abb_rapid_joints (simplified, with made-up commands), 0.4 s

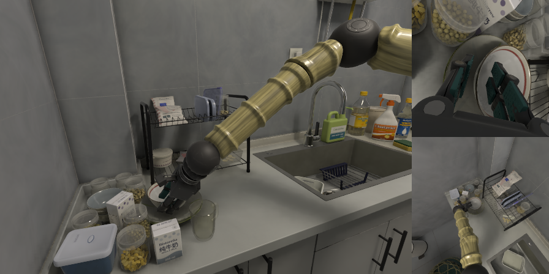R joints 110 12 44 81 72 40 45, 983 -1 80, 62 1 -78, 52 -75 40, 35. Torso joints 705. Camera 572 384 469, 52 -79 -31, -84 -54 -4
MoveAbsJ [109.9,11.6,44.0,81.3,72.1,39.5,44.9], v10, fine, tool0;
g_MoveTo 34.7;
Set_torso [704.9];

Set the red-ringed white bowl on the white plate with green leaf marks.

MoveAbsJ [114.9,13.6,44.8,87.9,72.7,41.9,46.5], v150, fine, tool0;
g_MoveTo 74.7;
